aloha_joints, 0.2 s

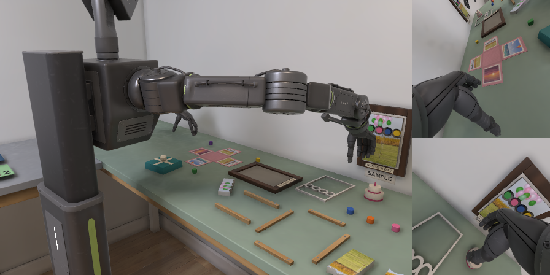R joints 100 72 -115 70 98 -40 1, 570 -536 121, -1 1 -100, 100 -8 -1, 58, tips 13 4 105, 18 75 105, 3 74 105, -10 75 102, -23 76 91. L joints 67 56 -75 95 91 -59 -30, 525 213 76, -4 10 -99, -44 89 11, 81, tips 13 10 103, 18 -89 104, 3 -90 105, -11 -90 102, -24 -88 86. Torso joints 695. Base. Camera -453 -875 480, 69 67 -28, 69 -72 -2
[1.163, 0.969, -1.303, 1.666, 1.591, -1.036, -0.520, 1.00, 0.013, 0.010, 0.103, 0.018, -0.089, 0.104, 0.003, -0.090, 0.105, -0.011, -0.090, 0.102, -0.024, -0.088, 0.086, 1.749, 1.262, -2.013, 1.229, 1.710, -0.691, 0.020, 0.72, 0.013, 0.004, 0.105, 0.018, 0.075, 0.105, 0.003, 0.074, 0.105, -0.010, 0.075, 0.102, -0.023, 0.076, 0.091, 0.695, 0.000, 0.000, 0.000]

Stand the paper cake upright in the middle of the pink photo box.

[1.158, 0.968, -1.305, 1.662, 1.590, -1.030, -0.525, 1.00, 0.013, 0.010, 0.103, 0.018, -0.089, 0.104, 0.003, -0.090, 0.105, -0.011, -0.090, 0.102, -0.024, -0.088, 0.086, 1.644, 1.195, -1.982, 0.937, 1.996, -0.683, -0.319, 0.72, 0.013, 0.004, 0.105, 0.018, 0.075, 0.105, 0.003, 0.075, 0.106, -0.010, 0.075, 0.102, -0.023, 0.077, 0.091, 0.695, 0.000, 0.000, 0.000]
